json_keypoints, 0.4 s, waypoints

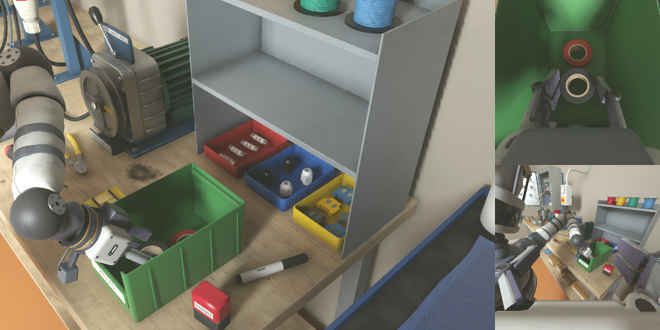R 288 -82 360, -8 99 -7, 99 9 5, 120. L 367 312 55, 44 44 -78, 71 -71 0, 61. Camera 559 -236 677, -4 79 -62, 100 5 0
{"right": {"points": [298.1, -201.0, 367.9, 218.4, -87.9, 355.8, 357.6, -75.5, 363.3]}, "left": {"points": [314.2, 258.6, 149.0, 395.8, 282.9, 55.2, 338.7, 340.1, 55.2]}}

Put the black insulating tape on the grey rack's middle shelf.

{"right": {"points": [298.1, -200.9, 367.8, 218.3, -87.8, 355.7, 357.6, -75.5, 363.2]}, "left": {"points": [350.3, 284.0, 263.0, 429.6, 311.5, 170.8, 383.2, 361.1, 170.7]}}
